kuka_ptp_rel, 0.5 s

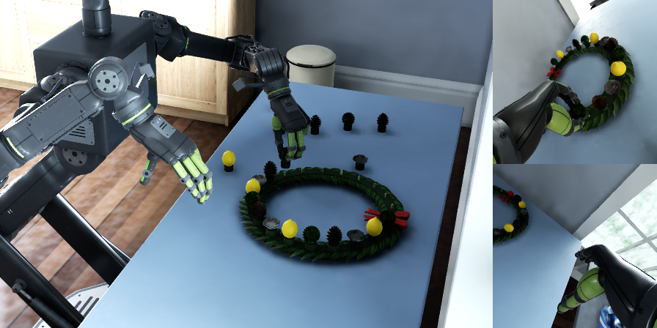R joints 76 89 -38 115 -91 91 -154, 382 -412 1076, 0 0 -100, 100 0 0, 96, tips 15 -12 123, 21 106 124, 4 106 125, -13 107 122, -28 104 102. L joints 54 50 -53 123 60 -74 25, 439 136 868, 0 0 -100, -79 61 0, 27, tips 15 -27 124, 24 -69 125, 6 -69 125, -10 -42 56, -22 -42 51. Torso joints 337. Base. Camera 847 -1455 1775, -26 83 -50, 95 31 2

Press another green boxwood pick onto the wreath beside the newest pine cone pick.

L: PTP_REL {A1 -2.46, A2 0.07, A3 -1.07, A4 -0.76, A5 -2.47, A6 2.48, A7 -0.54}
L: GRIP(12.8)
